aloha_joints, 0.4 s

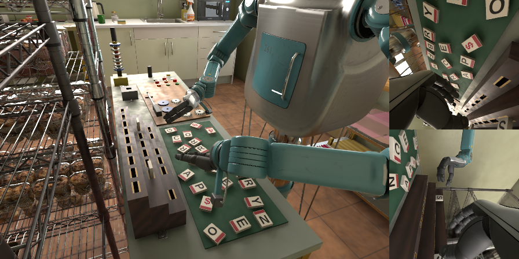R joints 17 42 -59 114 -63 -24 50, 451 -79 130, 88 10 -47, 18 85 50, 39, tips 15 20 125, 21 73 125, 4 73 125. L joints 35 52 -51 100 -75 50 2, 459 138 132, 65 -71 -27, 70 42 58, 39, tips 15 -20 125, 21 -73 126, 4 -74 126. Torso joints 352. Base. Camera 597 563 501, -30 -79 -53, -94 33 3
[0.617, 0.903, -0.887, 1.752, -1.304, 0.875, 0.035, 0.40, 0.015, -0.020, 0.125, 0.021, -0.073, 0.126, 0.004, -0.074, 0.126, 0.303, 0.727, -1.035, 1.990, -1.102, -0.413, 0.869, 0.40, 0.015, 0.020, 0.125, 0.021, 0.073, 0.125, 0.004, 0.073, 0.125, 0.352, 0.000, 0.000, 0.000]

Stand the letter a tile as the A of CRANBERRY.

[0.795, 0.848, -1.016, 1.749, -1.491, 1.095, 0.127, 0.40, 0.015, -0.020, 0.125, 0.021, -0.074, 0.126, 0.004, -0.073, 0.126, 0.336, 0.749, -1.103, 2.065, -0.813, -0.498, 0.811, 0.40, 0.015, 0.019, 0.125, 0.021, 0.073, 0.125, 0.004, 0.074, 0.125, 0.352, 0.000, 0.000, 0.000]
